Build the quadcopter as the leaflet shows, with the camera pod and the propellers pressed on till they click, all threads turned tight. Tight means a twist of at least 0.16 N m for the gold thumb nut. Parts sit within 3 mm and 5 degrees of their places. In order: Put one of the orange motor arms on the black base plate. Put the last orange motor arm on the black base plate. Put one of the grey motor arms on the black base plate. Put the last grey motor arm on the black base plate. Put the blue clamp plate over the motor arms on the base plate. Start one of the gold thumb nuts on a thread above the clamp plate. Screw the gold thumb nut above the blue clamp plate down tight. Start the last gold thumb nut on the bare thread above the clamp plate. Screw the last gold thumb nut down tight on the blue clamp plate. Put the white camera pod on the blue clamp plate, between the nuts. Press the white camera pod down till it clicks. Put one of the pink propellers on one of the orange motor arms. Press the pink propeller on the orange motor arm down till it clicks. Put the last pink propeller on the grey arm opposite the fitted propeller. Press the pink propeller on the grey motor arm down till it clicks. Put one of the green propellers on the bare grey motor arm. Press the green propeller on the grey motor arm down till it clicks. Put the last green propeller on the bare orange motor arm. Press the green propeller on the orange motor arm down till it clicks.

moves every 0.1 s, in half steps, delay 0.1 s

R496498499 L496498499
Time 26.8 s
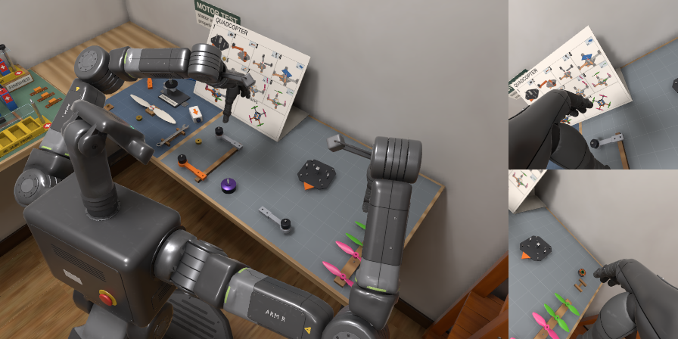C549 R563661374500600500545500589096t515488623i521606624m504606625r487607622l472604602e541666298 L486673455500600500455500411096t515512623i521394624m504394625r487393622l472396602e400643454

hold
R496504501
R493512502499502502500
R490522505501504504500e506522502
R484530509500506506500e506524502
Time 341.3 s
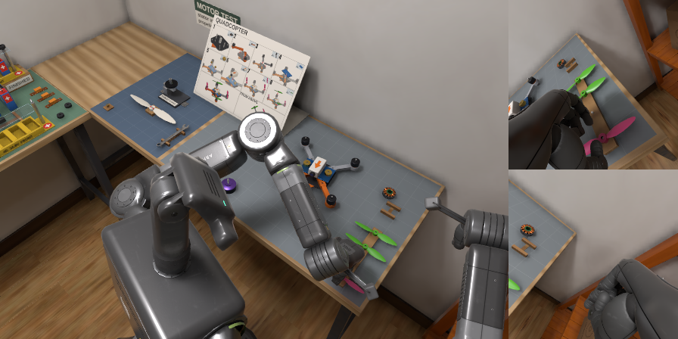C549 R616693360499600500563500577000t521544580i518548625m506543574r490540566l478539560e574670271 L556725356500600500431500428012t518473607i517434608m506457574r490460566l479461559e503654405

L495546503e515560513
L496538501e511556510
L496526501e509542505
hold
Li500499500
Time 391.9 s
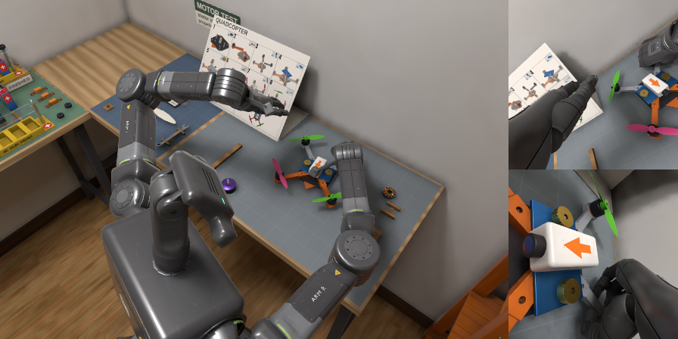C549 R573733450541591509478500598004t518532607i519557609m507544565r490542558l478541552e552686345 L503685445500600499439499421025t561400577i524366606m504354609r483364606l459381589e421662457

Lt470542502i498564506m503579454r507583458l517576480
Lt471537493i500535498r505546451l513553458
Lt482522495l509518467
Lt492508497i500504499m500501494r500501492
Lt496504498i500502500r500500494l501500495
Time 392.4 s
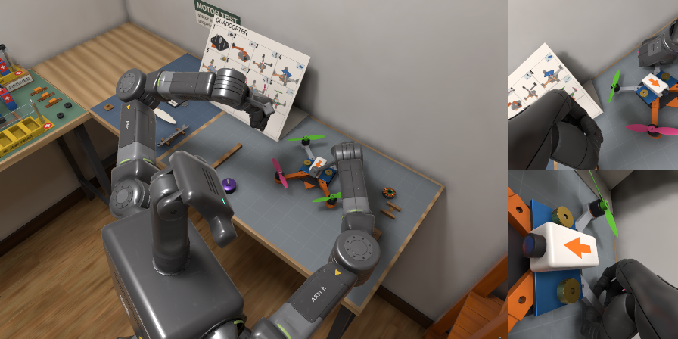C549 R573733450541591509478500598004t518532607i519557609m507544565r490542558l478541552e552686345 L503685445500600499439499421000t524453582i516448626m506456576r490460571l477462564e421662457

L511506498506508496500i501504499
L530522498512522489500
L552542501519536481500
L571558503526550473500
L583568505527558465500
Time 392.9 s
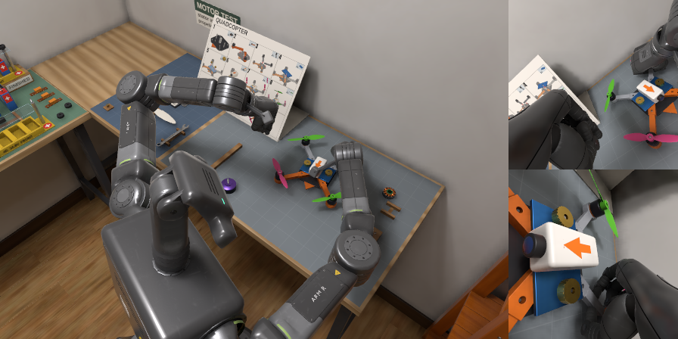C549 R573733450541591509478500598004t518532607i519557609m507544565r490542558l478541552e552686345 L509689446507600506430509430000t521456580i517452625m506456575r490460566l478461560e420665458

L587572506524562460500e466556501
L584574507521562456500
L580570508517560455500
L571564507512554460500
L557548507506542468500
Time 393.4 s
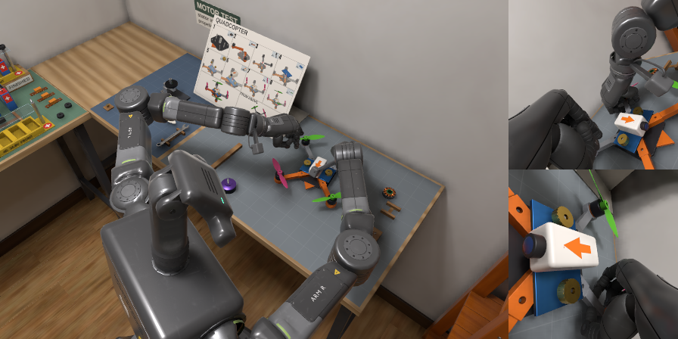C549 R573733450541591509478500598004t518532607i519557609m507544565r490542558l478541552e552686345 L532706448543589512414545476000t521456580i518452625m506456575r490460566l478461560e414679459

L535530503503526480500
L515512499501512490500
L503502499499504496500
hold
hold
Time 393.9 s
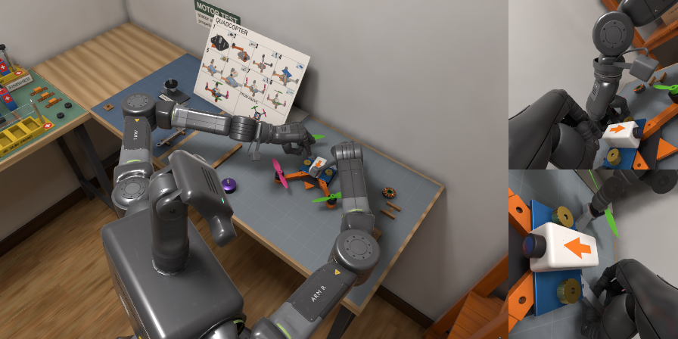C549 R573733450541591509478500598004t518532607i519557609m507544565r490542558l478541552e552686345 L540714449558581504419559495000t521456580i518452625m506456575r490460566l478461560e416684459

L499512497
L499528497
L499538497
L499534497
L499522497
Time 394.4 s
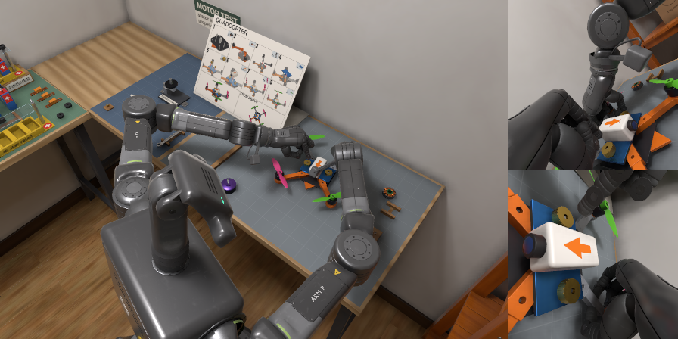C549 R573733450541591509478500598004t518532607i519557609m507544565r490542558l478541552e552686345 L540719449559581503419559495000t521456580i518452625m506456575r490460566l478461560e415687459

L499514497
L499508497
L499508497
L501510498
L501516498
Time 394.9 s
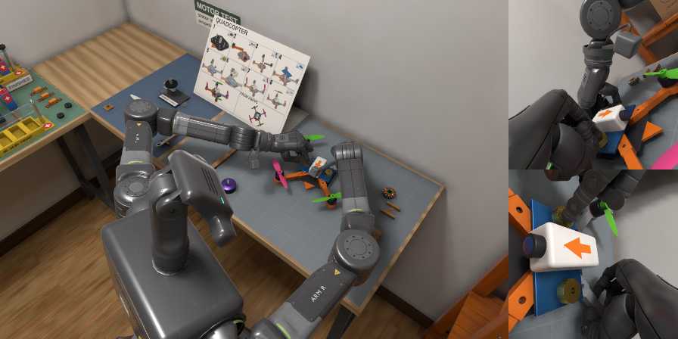C549 R573733450541591509478500598004t518532607i519557609m507544565r490542558l478541552e552686345 L540723449559581503419559495000t521456580i517452625m506456575r490460566l478461560e415689459

L501520498
R499498497500498500500 L501526498
L501526498i500502499
Li500503499
hold
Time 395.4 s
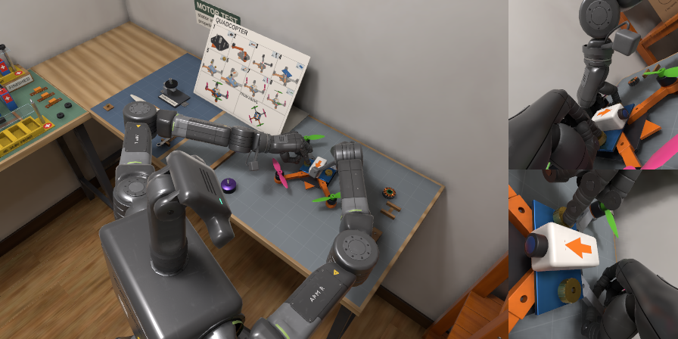C549 R572733450541591509477500597004t517532607i519557609m507544565r490542558l478541552e552686345 L540723449560580504420560496000t521456580i517449626m506456575r490460566l478461560e415691459

Li500504499
R500498500 Li500505498
Li501506498
Li501507498
R500498500t500504497i501492496 Li501505498
R499498502t500507495i502489494m500500499r499501499 Li501506498
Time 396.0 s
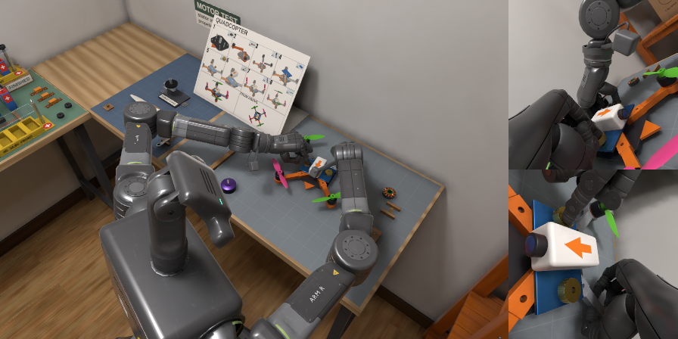C549 R573733450541591509477500597004t517532607i519557609m507544565r490542558l478541552e552686345 L540723449560580504421561496000t521456580i517450625m506456575r490460566l478461560e415691459

R499498504t500508495l500500499 Li501507498
R498498506m500500499r500501498 Li501510497
Rm500501499 Li501509497
hold
Li501509497
hold
Li502510497
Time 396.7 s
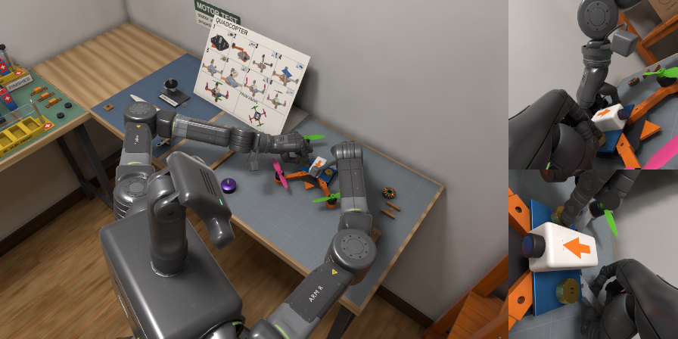C549 R573733450541591509478500597004t518532607i521556609m507545563r490543556l478541551e551686346 L540723449560580504421561496000t521456580i517450625m506456575r490460566l478461560e415691459

Rt500510494i500488493
R496498505t500514491i500485490
R497496508 Li501509497
R497494508
R497494508i503484489
Li502510496
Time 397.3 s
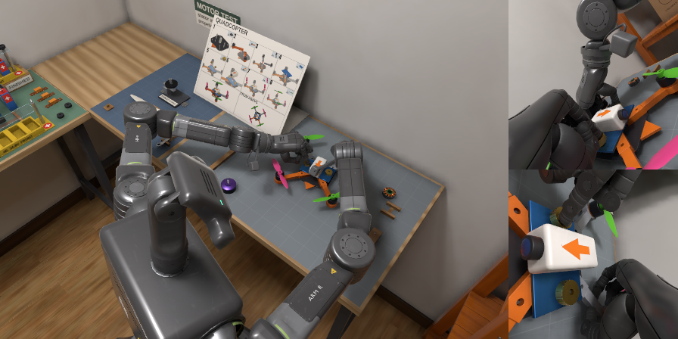C549 R573733451541591509478500597004t518532607i520556609m507545563r490543556l478541551e550686347 L540723449560580504421561496000t521456580i517451625m506456575r490460566l478461560e415691459

hold
hold
hold
L501528496i501511495
L501532496i501512495
L501534498
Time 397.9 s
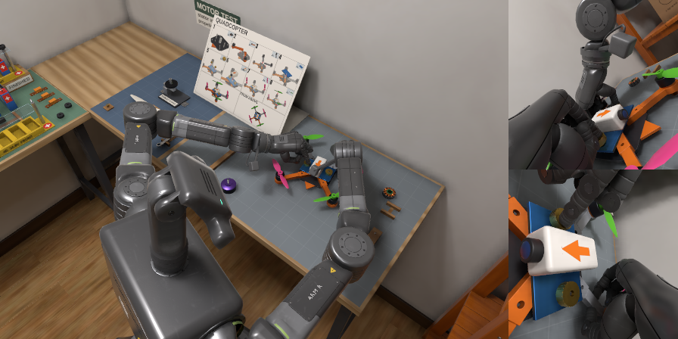C549 R572733451541591509477500597004t517532608i518556609m507545563r490543556l478541551e550686347 L540723449561579504421561496000t521456580i517450625m506456575r490460566l478461560e415691459

R498494506 L501538498i502510496
Li502512495
hold
L504536499i502513495
hold
R498494506 Li502514495
hold
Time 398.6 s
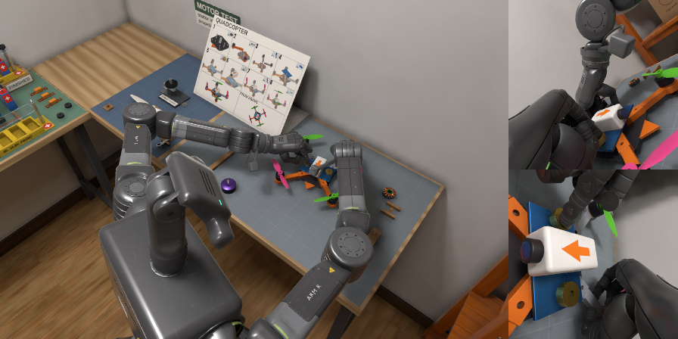C549 R572733451541591509477501597004t517532608i518556609m507545563r490543556l478541551e549686347 L540723449561579504421561496000t521456580i517450625m506456575r490460566l478461560e415692458

R497494508 Li503515494
Li503513495
hold
Li501513495
R498494506
